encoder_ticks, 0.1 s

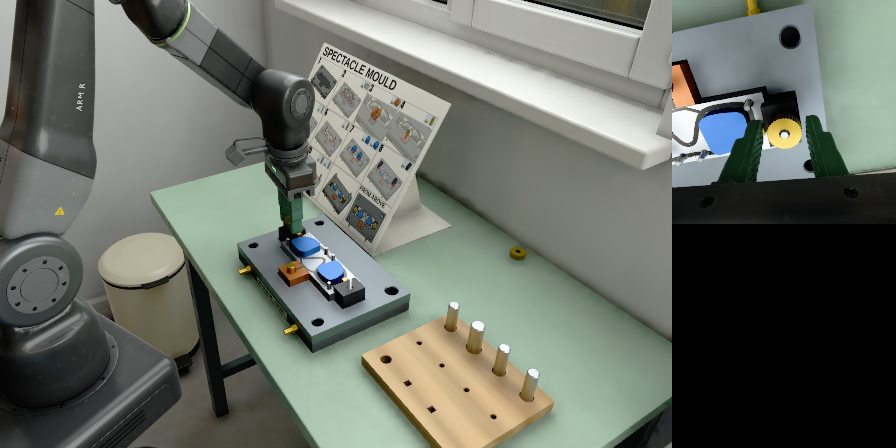R joints 5 33 101 0 47 -155, 470 -102 69, 0 0 -100, 50 87 0, 36. Torso joints 355. Camera -166 -630 611, 69 47 -56, 56 -83 0
2105,2419,3194,2047,2580,284,36,355

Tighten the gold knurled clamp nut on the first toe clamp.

2106,2420,3195,2047,2579,278,0,355
